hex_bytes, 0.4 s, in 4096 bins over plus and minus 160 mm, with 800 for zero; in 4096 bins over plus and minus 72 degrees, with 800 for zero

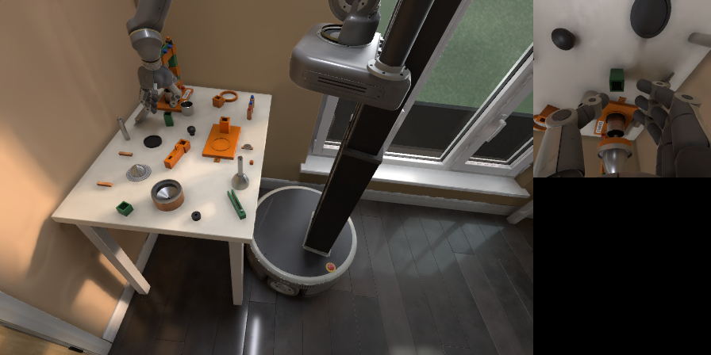R -369 567 884, -9 97 22, -98 -5 -17, 44, tips 0 -34 176, 30 32 178, 0 33 178, -30 32 178. Base. Camera 1426, 6 74 67, 100 -8 0

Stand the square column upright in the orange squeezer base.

641B5C8887D88AD90DB58800800800800800800800800800800800800800800800
